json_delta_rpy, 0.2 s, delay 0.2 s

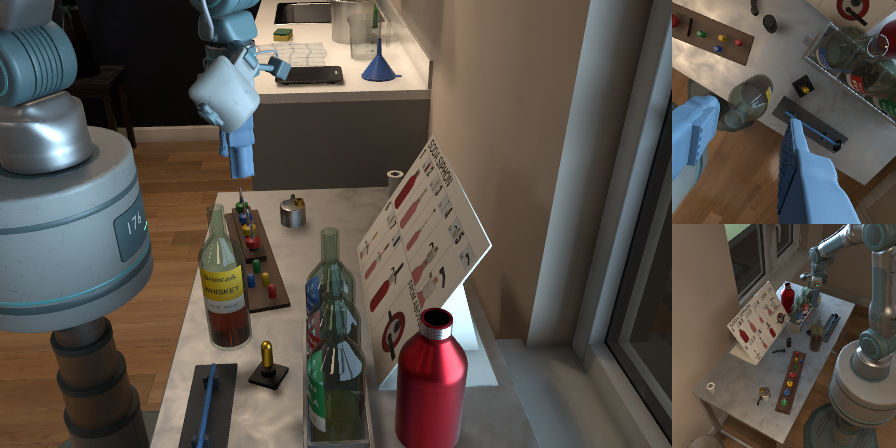R 416 -195 351, -1 0 -100, 38 -93 0, 55. Base. Camera 581 -978 707, -4 87 -50, 100 3 -1

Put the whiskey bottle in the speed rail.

{"arm": {"position": {"x": -3.7, "y": 5.7, "z": -15.2}, "rotation": {"roll": 0.0, "pitch": 0.0, "yaw": -8.4}}}
